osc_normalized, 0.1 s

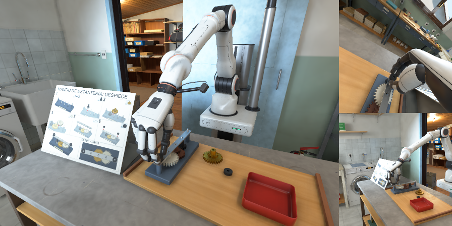R 717 -55 970, 0 0 -100, 99 -11 0, 23, tips 22 43 177, 34 88 178, 9 88 179, -14 57 93, -31 56 85. Base. Camera 1104 210 1306, -80 -46 -38, -49 87 -2

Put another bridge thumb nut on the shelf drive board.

[0.002, 0.002, 0.008, 0.000, 0.000, 0.000, 0.92, 0.003, 0.038, -0.011, -0.004, -0.018, -0.007, -0.003, -0.019, -0.007, 0.000, 0.000, -0.009, 0.000, 0.000, -0.009, 0.000, 0.000, 0.000]
